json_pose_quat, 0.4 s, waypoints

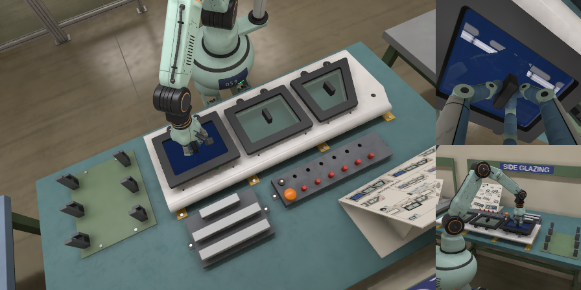R 367 -308 95, 2 0 -100, 1 -100 0, 8, tips 0 -18 145, 4 8 142, -5 8 141. Base. Camera 809 -328 866, -46 11 -88, 43 90 -11
{"arm": {"position": [0.367, -0.308, 0.095], "rotation": [0.001, -1.000, -0.006, -0.009], "gripper": 0.008, "thumb": [0.000, -0.018, 0.145], "index": [0.004, 0.008, 0.142], "middle": [-0.005, 0.008, 0.141]}, "base": [0.000, 0.000, 0.000]}

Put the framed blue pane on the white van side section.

{"arm": {"position": [0.367, -0.308, 0.087], "rotation": [0.001, -1.000, -0.006, -0.010], "gripper": 0.028, "thumb": [0.000, 0.015, 0.123], "index": [-0.022, -0.013, 0.113], "middle": [0.022, -0.012, 0.114]}}
